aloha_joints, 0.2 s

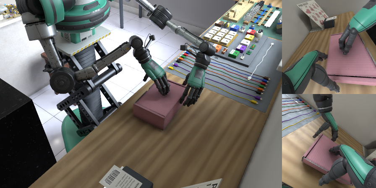R joints 28 12 -50 112 3 -92 51, 423 29 855, -8 7 -99, 100 5 -8, 96, tips 15 -11 123, 21 104 125, 4 110 125, -13 105 122, -28 103 103. L joints 52 23 -44 62 81 -74 -39, 538 90 821, -30 -12 -95, -46 89 3, 96, tips 15 12 123, 21 -103 125, 4 -106 125, -13 -107 122, -28 -104 102. Torso joints 278. Base. Camera 846 -684 1535, -43 61 -67, 81 59 2
[0.904, 0.410, -0.770, 1.090, 1.412, -1.296, -0.674, 1.00, 0.015, 0.012, 0.123, 0.021, -0.103, 0.125, 0.004, -0.106, 0.125, -0.013, -0.107, 0.122, -0.028, -0.104, 0.102, 0.483, 0.214, -0.869, 1.958, 0.059, -1.614, 0.895, 1.00, 0.015, -0.011, 0.123, 0.021, 0.104, 0.125, 0.004, 0.110, 0.125, -0.013, 0.105, 0.122, -0.028, 0.103, 0.103, 0.278, 0.000, 0.000, 0.000]

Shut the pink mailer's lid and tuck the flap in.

[0.904, 0.411, -0.770, 1.095, 1.412, -1.298, -0.674, 0.99, 0.015, 0.011, 0.123, 0.022, -0.109, 0.123, 0.004, -0.107, 0.125, -0.013, -0.107, 0.122, -0.028, -0.105, 0.103, 0.506, 0.208, -0.859, 1.972, 0.094, -1.658, 0.893, 1.00, 0.015, -0.011, 0.123, 0.021, 0.104, 0.125, 0.004, 0.109, 0.126, -0.013, 0.105, 0.122, -0.028, 0.103, 0.103, 0.278, 0.000, 0.000, 0.000]
